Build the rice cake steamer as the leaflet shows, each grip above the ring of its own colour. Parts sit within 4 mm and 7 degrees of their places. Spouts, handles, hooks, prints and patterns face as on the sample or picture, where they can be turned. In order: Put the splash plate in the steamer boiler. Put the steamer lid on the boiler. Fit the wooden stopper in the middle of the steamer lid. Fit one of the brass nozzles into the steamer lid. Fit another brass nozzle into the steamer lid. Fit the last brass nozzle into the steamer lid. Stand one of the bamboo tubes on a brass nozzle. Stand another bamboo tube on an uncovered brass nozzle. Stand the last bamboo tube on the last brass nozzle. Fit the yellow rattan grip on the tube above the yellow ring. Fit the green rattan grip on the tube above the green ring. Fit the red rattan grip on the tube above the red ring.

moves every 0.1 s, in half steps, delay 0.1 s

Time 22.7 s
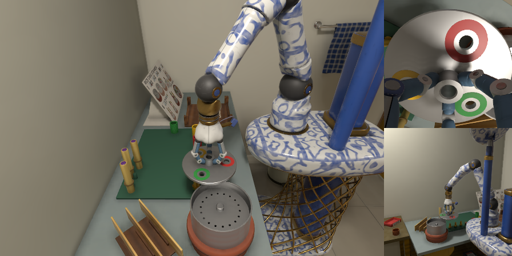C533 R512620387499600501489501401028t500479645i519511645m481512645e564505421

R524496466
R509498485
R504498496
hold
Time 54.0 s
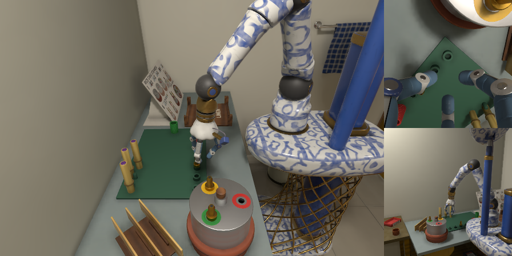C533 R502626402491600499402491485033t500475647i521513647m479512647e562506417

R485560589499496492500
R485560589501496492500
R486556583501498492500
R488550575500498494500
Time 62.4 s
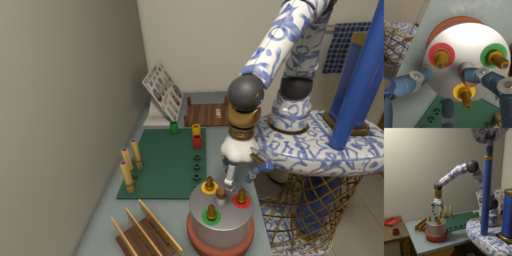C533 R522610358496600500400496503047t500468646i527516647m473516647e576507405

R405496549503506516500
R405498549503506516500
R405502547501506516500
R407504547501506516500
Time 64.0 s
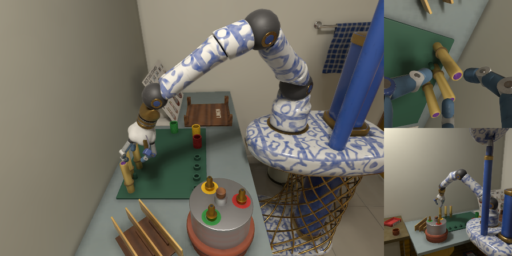C533 R438619401454588509414453518047t500468646i527516647m472516647e539529403

R454510524
R475504512500500504500
hold
hold
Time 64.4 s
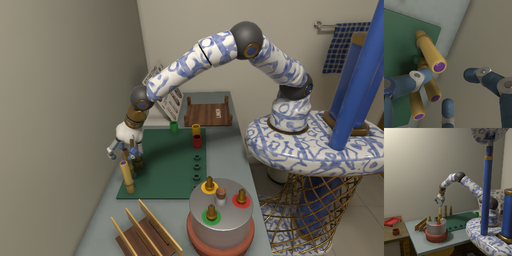C533 R431620404452587509415451518047t500468646i527516647m472516647e535532405

R500500500
hold
R502508500
R504520498
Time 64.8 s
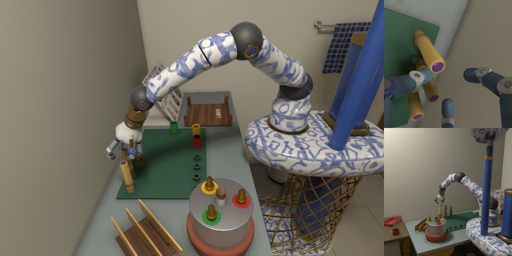C533 R431621404452587509415451518047t500468646i527516647m472516647e535532405

R504540496
R502560498
R500570500
R502566502
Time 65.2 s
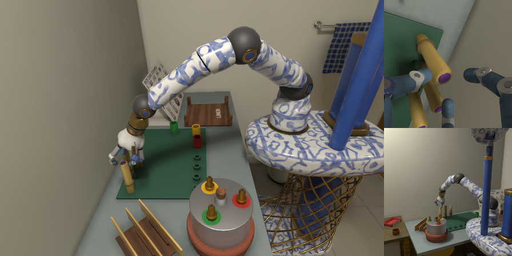C533 R432631403452587509415451518047t500468646i527516647m472516647e532538403

R502554502t500504500i496498500m504498500
R502538500
R500522498i496498500m504498500
Rt500504500i496497500m504498500
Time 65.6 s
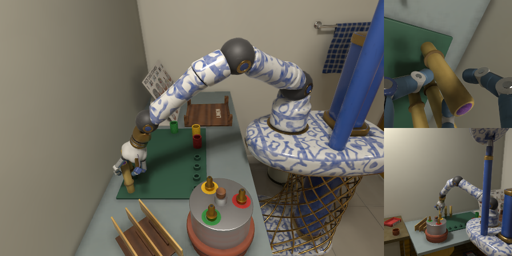C533 R432641403452587509415451518041t500472646i524514647m475514647e530542402

Ri496497500m504498500
Rt500504500i496497500m504498500
Rt500504500i496498500m504497500
Rt500504501i495498500m504497500
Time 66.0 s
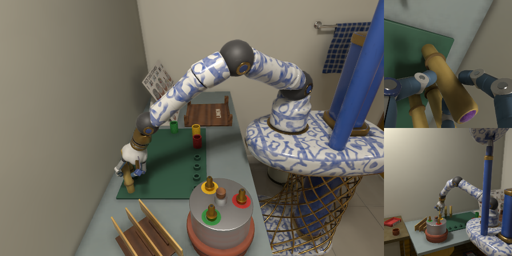C533 R432642403452587509415451518032t500476646i521511647m479512647e529542402

Rt500504501i500501500m500500499
Rt500500499i498499499m502499499
Rt500504497i491495496m509495496
Rt500509495i485491492m516491493
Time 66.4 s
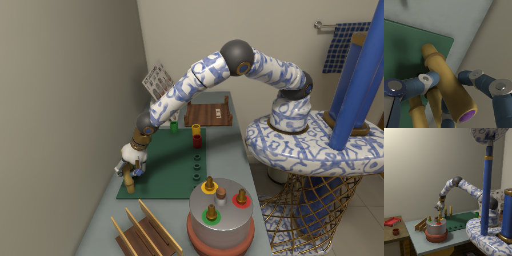C533 R432642403452587509415451518029t500478646i520511647m480511647e529542402

Rt500512495i482490491m518491491
hold
Ri483492492m517492492
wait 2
R500496502500500502500
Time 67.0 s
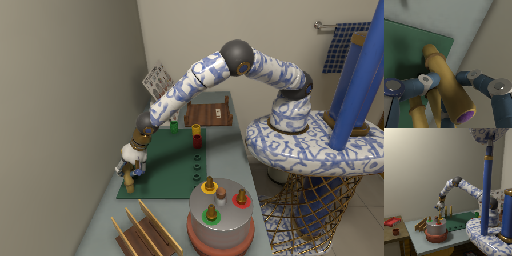C533 R432642403452587509415451518025t500480645i518510646m482510646e529542402

R500492502
R500486500
R502476498
R511456491
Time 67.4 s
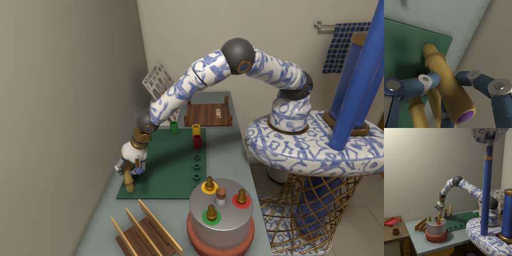C533 R432639403451587509415450518025t500480645i518510646m482510646e531541403

R527436480502496500500
R545432464504486500500
R563438451504476498500
R570444447502470496500
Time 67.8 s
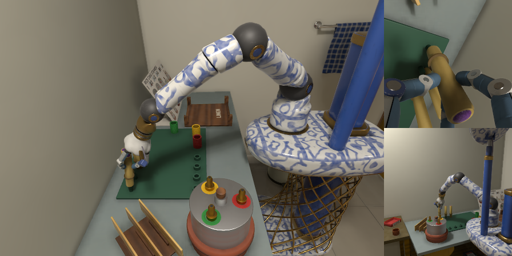C533 R443624395451587505413450507024t500481645i518509646m482510646e540529402

R572446444502468496500t500509496i482493491m517493491
R572450444504466496500
R574452442504466494500
R574452442502466494500
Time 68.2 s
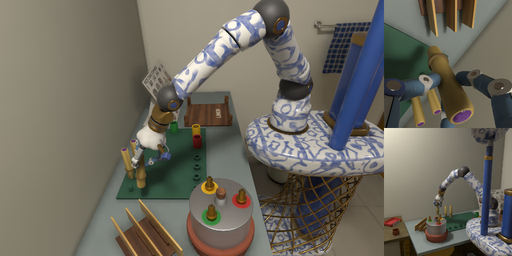C533 R457615384453588496413453487024t500481645i518509646m482510646e552517406

R574450442502466494500
R574450440502466494500
R574452442504466494500
R572452442502466494500
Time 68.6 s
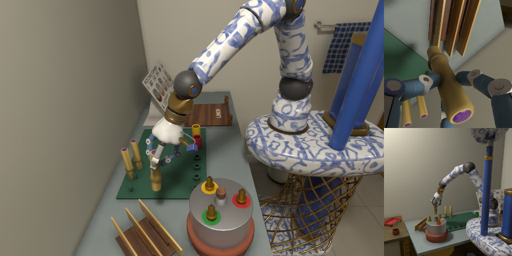C533 R475603370459590485418456462024t500481645i518509646m482510646e562509411

R574452440501466492500
R572452442501466492500i482494491m518494492
R572452442501466492500
R574454442501466492500
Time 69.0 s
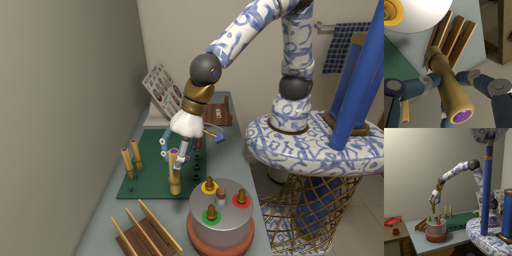C533 R489594359467592478427460445024t500481645i518510646m482510646e569504416

R574456440499468492500
R570464443500474494500
R562474449500480496500
R547484460
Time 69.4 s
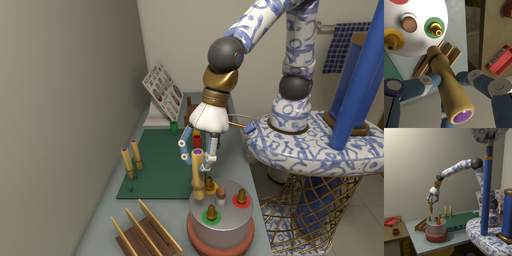C533 R504587347475593473438463431024t500481645i518510646m482510646e574502418

R530492476500496498500
R515498489
hold
hold
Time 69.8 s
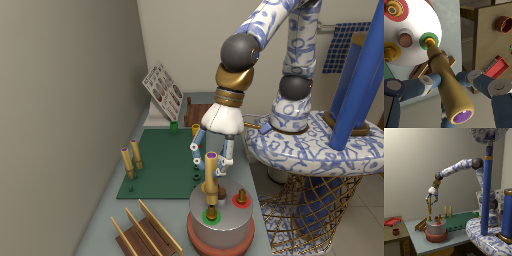C533 R508586343476593472439463430024t500481645i518510646m482510646e575502418

hold
R498510500
R498520500
R498526500t500508497i481494491m519494491
R498526500
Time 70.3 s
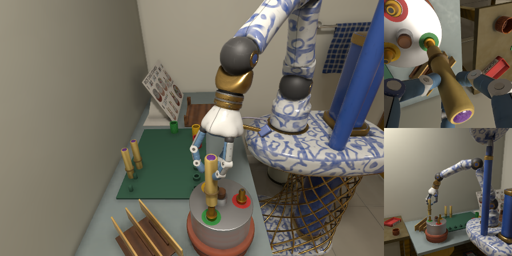C533 R508589343476593472438463430024t500481645i518510646m482510646e574503417

R500524500
R500524502
R500530502
R500532500
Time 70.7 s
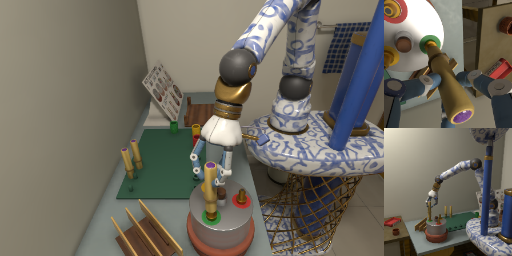C533 R508595343476593472438463430024t500481645i518510646m482510646e572504415

R502526500e499504486
R502518500
hold
hold
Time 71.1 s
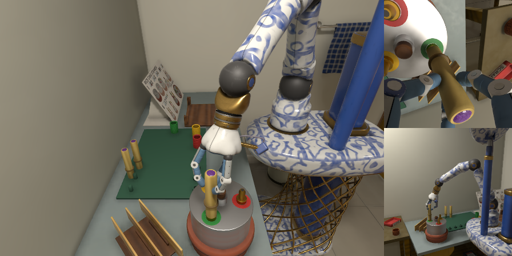C533 R508599343476593472439463430024t500481645i518510646m482511646e572504413

Rt500505498i486495494m514495494
Rt500502499i495498498m505498498
Rt500499500i501500500m499500500
Ri501500500m499501500
Rt500498500i501501500m499501500
Rt500497500i501501500m499501500
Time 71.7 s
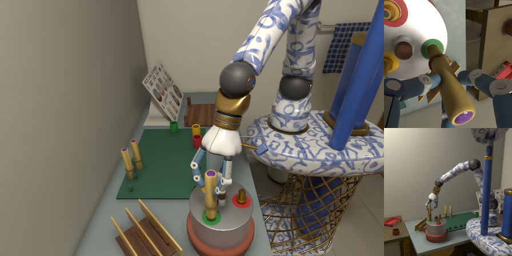C533 R508600343476593472439463430030t500479645i521512647m479512647e572504413

Rt500497500i502501500m498501500
hold
Rt500498501i502501500m498501500
R500488500t500493501i506504500m494503500
R500470500t500492501
R500444500
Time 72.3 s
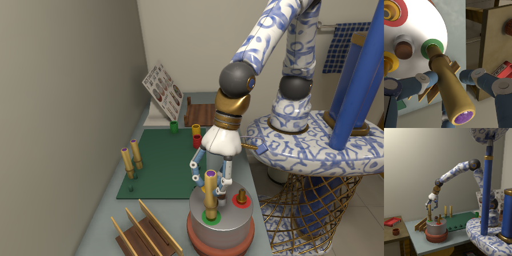C533 R508598343476593472438463430040t500473646i525514647m476514647e573504414

R498424500
R498420502
R494428504
R481456517
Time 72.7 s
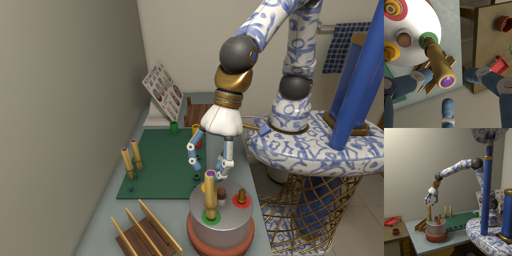C533 R508583344476593472439463430047t500469646i528516647m473516647e576501418

R465486535498502500500
R448512552498506500500
R439530565496510500500
R433538569496512502500
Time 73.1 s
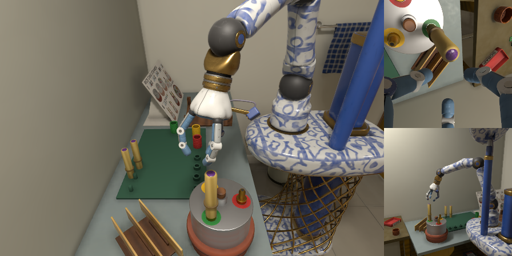C533 R499581352475593472437462432047t500469646i528516647m473516647e573501421

R431538571496514502500
R431536569496514502500
R429538572494514502500
R431538571494512502500
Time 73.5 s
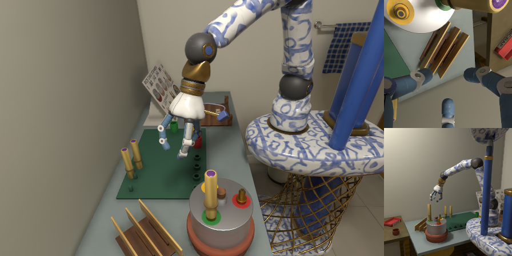C533 R484589367471591471431460440047t500469646i528516647m473516647e567503422

R431538571496512502500
R431538569496514502500
R431538569494514502500
R431538571494514500500
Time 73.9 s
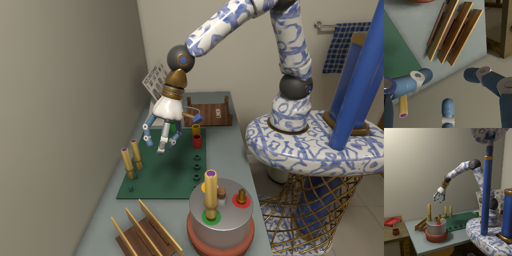C533 R469598382468590471426457449047t500469646i528516647m473516647e557507424

R429538572494514500500e449528510
R429538570494512502500
R431536569496512502500
R431536571496514502500
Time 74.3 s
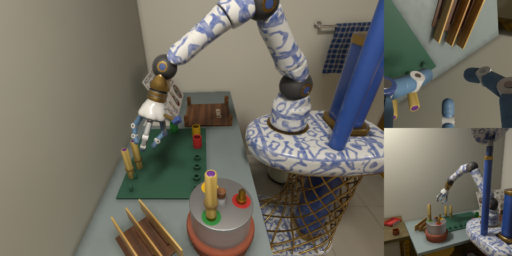C533 R451607399464589470421454459047t500469646i528516647m473516647e545513428

R431538569494514502500
R431538569494514500500
R431538571494512500500
R435536567496510502500
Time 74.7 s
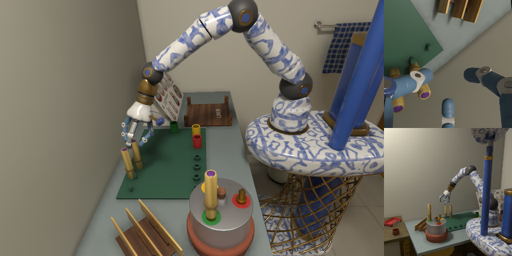C533 R438614413462588471418453467047t500469646i528516647m473516647e532523434

R442532560496508502500
R457522543
R474512526
R489504511
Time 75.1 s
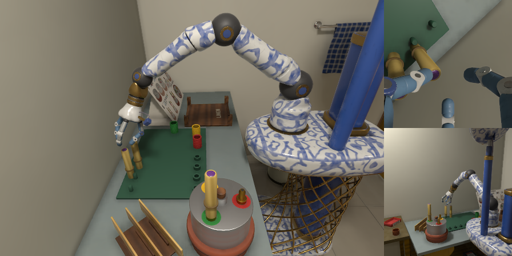C533 R427620424460587470417452472047t500469646i528516647m473516647e525532439

hold
R500500500
hold
R502502500
R504512500
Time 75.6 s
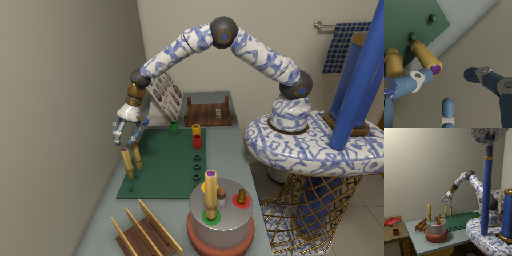C533 R426620425460587470417452472047t500469646i528516647m473516647e525532439

R508528501
R506550502502500502500
R504568502
R502572500500500500500
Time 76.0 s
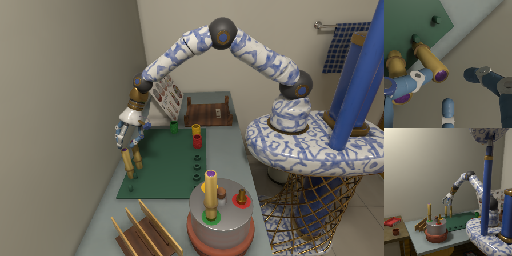C533 R427628425459587471417451471047t500469646i528516647m473516647e523535440

R500562502t500502500i497498500m503498500
R500544500t500505500i495497500m505497500
R500530500
R502514500t500505500i495497500m505497500
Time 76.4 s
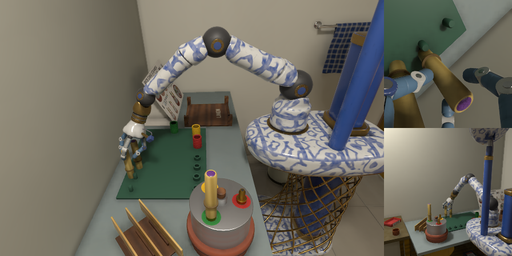C533 R427641425459587471417452472039t500473646i524514647m476513647e519541442

Rt500505500i495497500m505497500
R500498500i495497500m505497500
Rt500504500i495497500m505497500
Rt500504500i500500499m500500499
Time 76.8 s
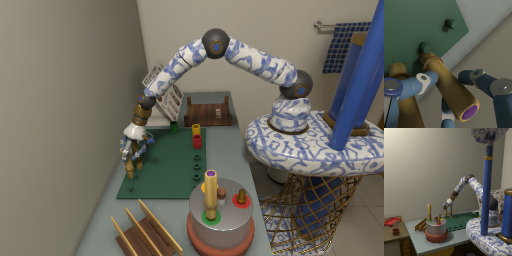C533 R427642425459587471417451472030t500477646i520511647m480511647e519541442

Rt500502500
Rt500504498i491495496m509496496
Rt500508496i484491493m516492493
Rt500512494i481489491m520489491
